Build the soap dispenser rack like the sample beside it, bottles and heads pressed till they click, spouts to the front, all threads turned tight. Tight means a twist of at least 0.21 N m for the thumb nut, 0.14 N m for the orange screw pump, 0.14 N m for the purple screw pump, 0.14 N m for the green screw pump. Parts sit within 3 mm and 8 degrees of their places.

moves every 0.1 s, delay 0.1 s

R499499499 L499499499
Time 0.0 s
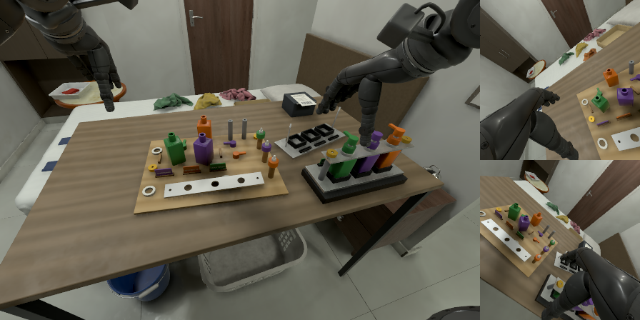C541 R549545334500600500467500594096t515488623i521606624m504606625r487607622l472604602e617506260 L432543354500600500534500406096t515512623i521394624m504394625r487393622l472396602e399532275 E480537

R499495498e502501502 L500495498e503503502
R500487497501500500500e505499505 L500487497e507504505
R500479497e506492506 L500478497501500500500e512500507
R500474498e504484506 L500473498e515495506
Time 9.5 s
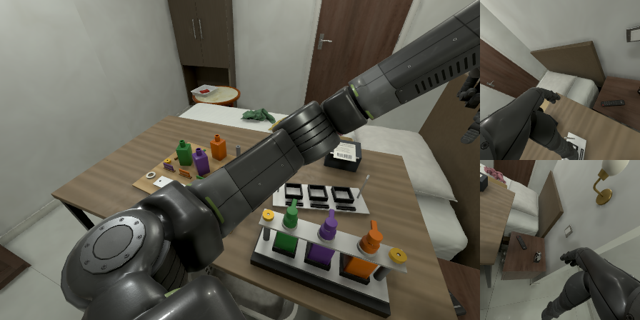C538 R619547212499600500582500558096t515488623i521606624m504606625r487607622l472604602e571511126 L606545331500600500419500442096t515512623i523394624m506394625r490460569l479461563e527547332 E554537

L493511516497501500500l500500499
L489518525495501500500
L485525533494502501500
L480532540492502501500e473523522
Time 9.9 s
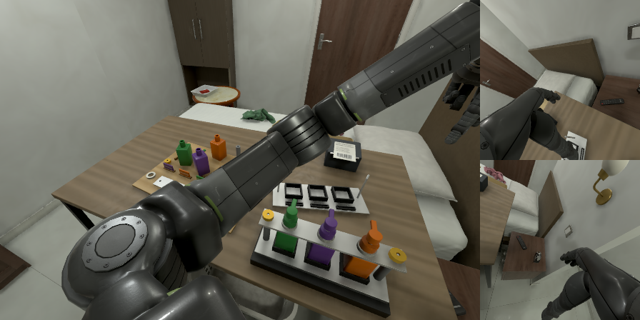C538 R619547213499600500582500558096t515488623i521606624m504606625r487607622l472604602e571511126 L604549336499600496418497443096t515512623i523394624m506394625r490460567l478461560e524550336 E554537

L475537545492502500500e467526524
L468541549492501499500e460529525
L461544552492501498500e454531524
L453546554492500498500e447531522
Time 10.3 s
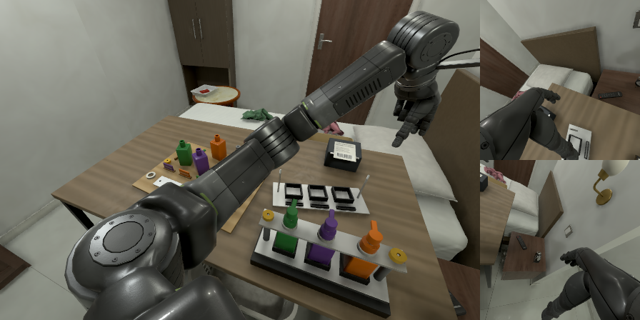C538 R619547212499600500582500558096t515488623i521606624m504606625r487607622l472604602e571511125 L594564354499599485417491446096t515512623i523394624m506394625r490460567l478461560e512561345 E554537

L445544553494500498500e442528519
L439541552496499497500e437524515
L433538550497499497500e433519511
L429532546499498498500e431513506
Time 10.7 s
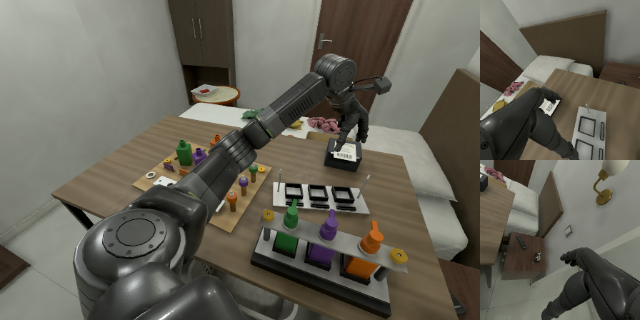C538 R619547212499600500582500558096t515488623i521606624m504606625r487607622l472604602e571511125 L574583375502597476416489446096t515512623i523394624m506394625r490460567l478461560e488573353 E554537

L428525541502498498500e431506502
L428518536504498499500e433498499
L431510531505499500500e438492495
L435502526506499501500e444485493
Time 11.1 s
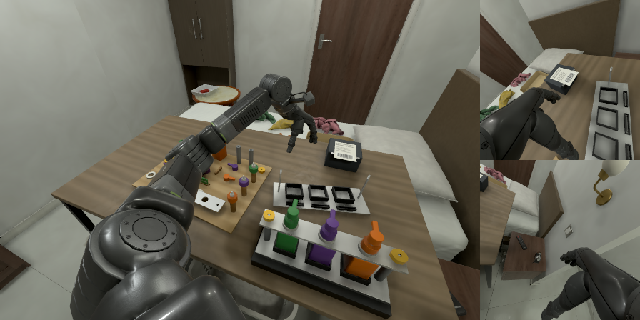C538 R619547212499600500582500558096t515488623i521606624m504606625r487607622l472604602e571511125 L545594393506597478417492444096t515512623i523394624m506394625r490460567l478461560e460575354 E554537

L442496521507500501500e449480491
L449492516508501502500
L457488513508501502500
L465486510507501502500
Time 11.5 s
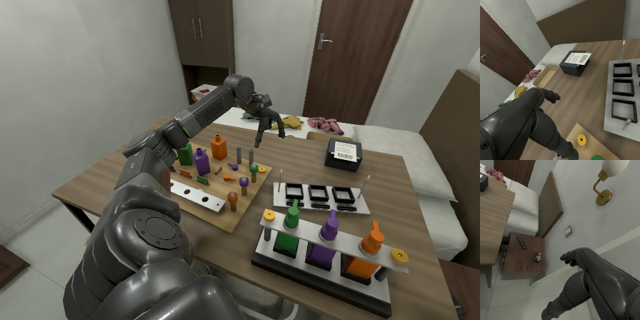C538 R619547212500600500582500558096t515488623i521606624m504606625r487607622l472604602e572511125 L520594403504599488418497443096t515512623i523394624m506394625r490460567l478461560e439568351 E554537

L472486507506502503500
L480488504505502503500
L487490503504501502500
L492493502503501501500
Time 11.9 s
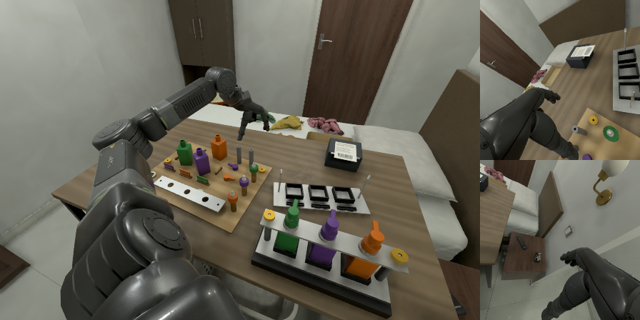C538 R619547212500600500582500558096t515488623i521606624m504606625r487607622l472604602e572511125 L508588407501600497416499445096t515512623i523394624m506394625r490460567l478461560e429559348 E554537

L496496501
L499498500
hold
hold
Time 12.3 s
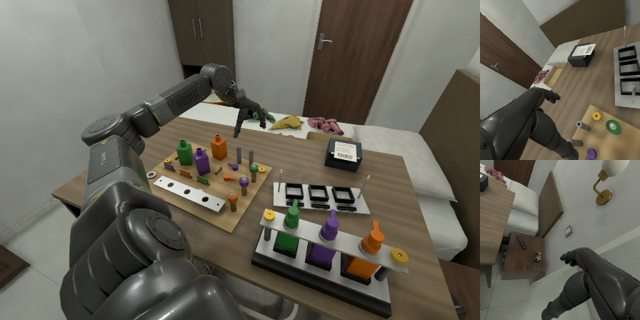C538 R619547212500600500582500558096t515488623i521606624m504606625r487607622l472604602e572511125 L505586407500600500416500446096t515512623i523394624m506394625r490460567l478461560e427556347 E554537

hold
hold
L503500499
hold
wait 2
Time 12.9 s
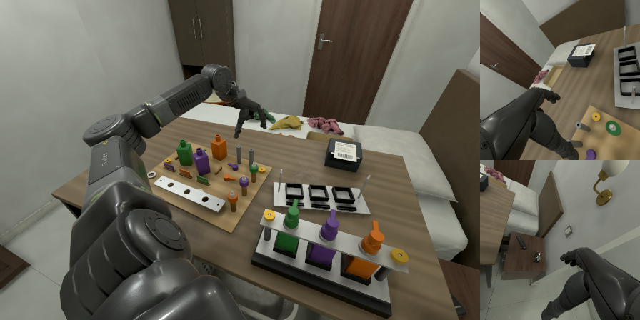C538 R619547212500600500582500558096t515488623i521606624m504606625r487607622l472604602e572511125 L506587407500600500416500446096t515512623i523394624m506394625r490460567l478461560e427556347 E554537

L502504499t500497501i500506501m500503500
L502510499t500491501i500512501m500509500
L503518499501500501500t500488501i501514501m500512500
L503522499t500489500i501512500m500512500
L503521499t500489500i500511500m500512500
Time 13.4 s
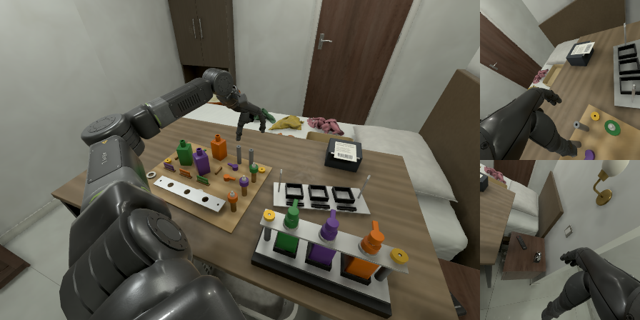C538 R619547212500600500582500558096t515488623i521606624m504606625r487607622l472604602e572511125 L506591407500600500416500446084t515504624i523406626m506402625r490460567l478461560e427556347 E554537

L502515499t500487500i500511500m500512500
L502508499t500486500i500511500m500512500
Lt500488500i500512500m500512500
Lt500490500i500505500m500511500
